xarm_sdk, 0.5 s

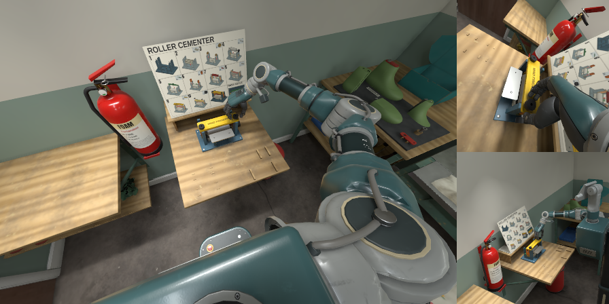R 598 -227 152, 1 0 -100, 26 97 0, 36, tips 15 21 125, 24 72 126, 6 72 126, -10 40 66, -21 39 60. Base. Head -19 59. Camera 118 -27 688, 48 -16 -86, -32 -95 0
arm.set_servo_cartesian([598.3, -226.6, 152.5, 179.8, 0.6, 165.1])
arm.set_gripper_position(315)
arm.move_thumb(15.2, 21.3, 124.8)
arm.move_index(24.1, 71.9, 125.7)
arm.move_middle(5.9, 72.0, 125.7)
arm.move_ring(-9.7, 40.4, 65.8)
arm.move_little(-21.5, 38.8, 59.5)
base.move(0.0, 0.0, 0.0)
head.move(-18.8, 59.2)

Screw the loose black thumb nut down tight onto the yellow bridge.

arm.set_servo_cartesian([574.8, -239.8, 152.9, 179.9, 1.0, 173.2])
arm.set_gripper_position(319)
arm.move_thumb(14.5, 20.7, 124.7)
arm.move_middle(5.8, 72.0, 125.7)
arm.move_ring(-9.8, 39.8, 66.2)
arm.move_little(-21.5, 39.0, 59.9)
